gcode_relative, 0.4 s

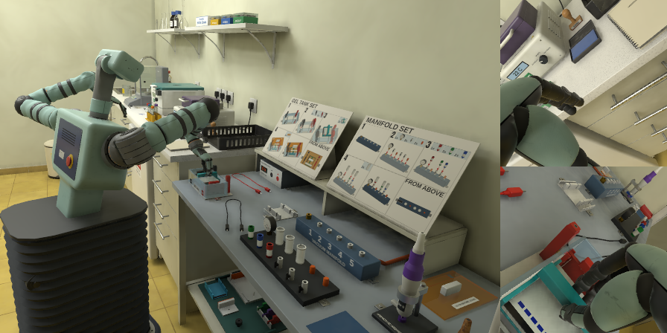R 492 -78 75, 5 -9 -100, -7 -99 8, 8, tips 15 29 104, 18 52 106, 3 48 104. L 326 457 246, 0 0 -100, -100 0 0, 81, tips 13 10 103, 18 -89 104, 3 -90 105. Base. Camera -369 -1247 596, 66 69 -32, 73 -68 5

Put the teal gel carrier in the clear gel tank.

T1 G91 G1 X1.2 Y1.8 Z-8.2 A0.7 B-0.2 C-0.1 S0.0
